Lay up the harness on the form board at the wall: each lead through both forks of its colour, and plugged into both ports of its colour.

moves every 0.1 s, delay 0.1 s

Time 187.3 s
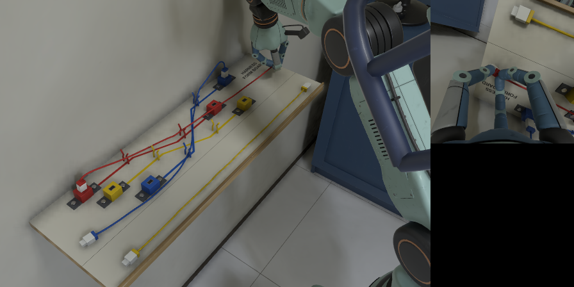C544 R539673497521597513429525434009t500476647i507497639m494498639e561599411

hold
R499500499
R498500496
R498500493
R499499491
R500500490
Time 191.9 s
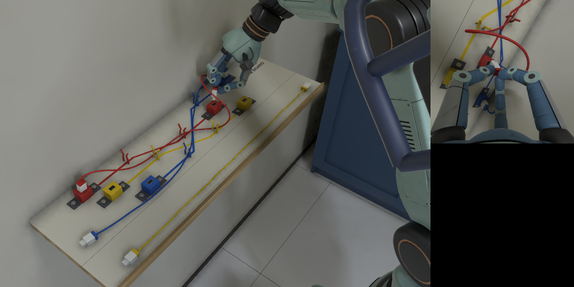C544 R500660463445583493427457553009t500476647i507497639m494498639e568582391

R509492516500523490500
R510492516501524491500
R509493516502525491500
R509494517503526492500
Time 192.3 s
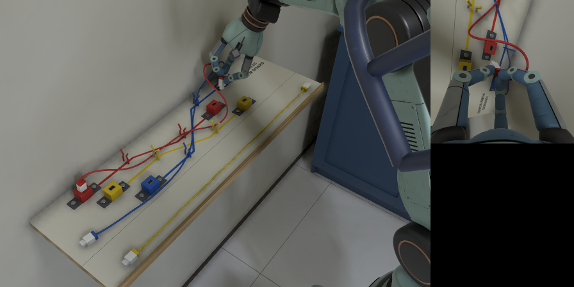C544 R504657470459591509444466576009t500476647i507497639m494498639e568581388

R509494516504525494500
R509494516505525495500
R509494517506526496500
R509494517507526497500
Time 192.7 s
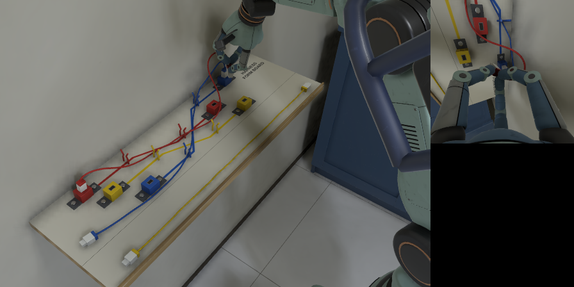C544 R509655478474593528473465590009t500477647i507497639m494498639e567580386

R509495517508525498500
R509495517508525500500
R508496517509525501500
R508497516509521501500
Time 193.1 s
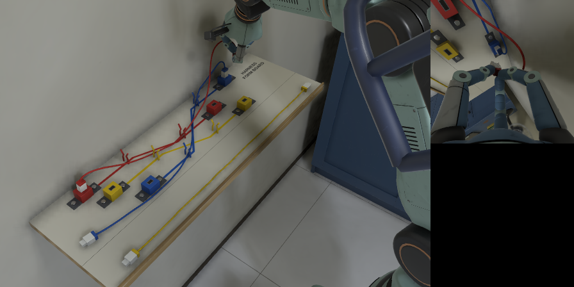C544 R513652486490589545507455589009t500477647i507497639m494498639e566580386

R506497513509517501500
R505497509507513501500
R503498506504508501500
R501499503502504501500
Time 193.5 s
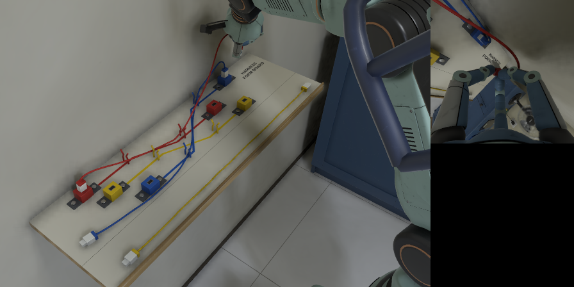C544 R516651492501583556527446580009t500477647i507497639m494498639e564581386

hold
hold
R500501496504500499500
R499502490508500499500
